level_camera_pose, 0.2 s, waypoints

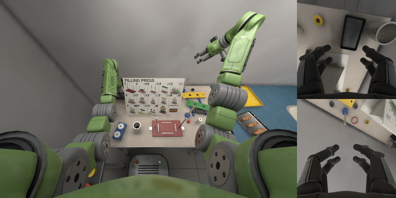R 336 384 575, -25 87 43, -86 0 -51, 35, tips 18 -26 146, 18 25 147, -18 25 147, -18 -25 147. L -230 651 520, 3 100 -1, -11 1 99, 79, tips 18 48 147, 18 -48 147, -18 -48 147, -18 48 147. Base. Camera 1585, 0 83 56, 100 0 0
R584596394475587543414500449035t500500500i500500500m500500500r500500500 L443663380503600499489501599079t500500500i500500500m500500500r500500500 B500500500

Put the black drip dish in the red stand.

R584596394475587543414500449036 L441671383500600500503500600080i500499500m500499500r500501500
